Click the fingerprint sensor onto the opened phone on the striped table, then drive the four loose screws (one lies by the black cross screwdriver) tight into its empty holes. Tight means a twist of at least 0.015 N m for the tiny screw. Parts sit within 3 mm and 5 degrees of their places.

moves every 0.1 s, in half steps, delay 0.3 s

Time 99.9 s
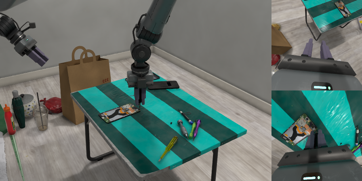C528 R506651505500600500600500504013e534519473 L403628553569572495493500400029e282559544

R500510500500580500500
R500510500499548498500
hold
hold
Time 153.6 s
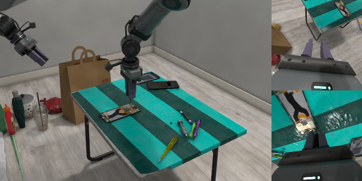C528 R496651519500600501453500588018e530537469 L403628553569572495493500400029e282559544

R496510495500386500500
R496510495500384500500
R496510495500384500500
R496510495498386501500
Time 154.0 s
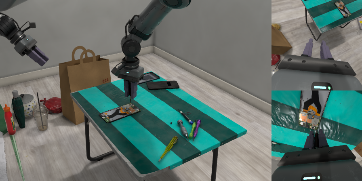C528 R497651520500600500407500537018e530535470 L403628553569572495493500400029e282559544

R497510497498386501500
R496510495500386500500
R496510495500386500500
R496510495500386500500
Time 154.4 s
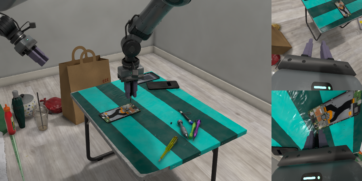C528 R497651519500600500412500453018e531534472 L403628553569572495493500400029e282559544

R497510497500386500500
R496510495500386500500
R496510495500386500500
R496510495498386499500
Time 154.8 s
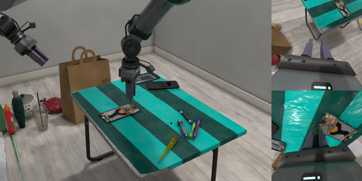C528 R497651520500600501479501402018e531533473 L403628553569572495493500400029e282559544

R496510495498386499500
R496510495500386500500
R496510495500386500500
R496510495498386501500
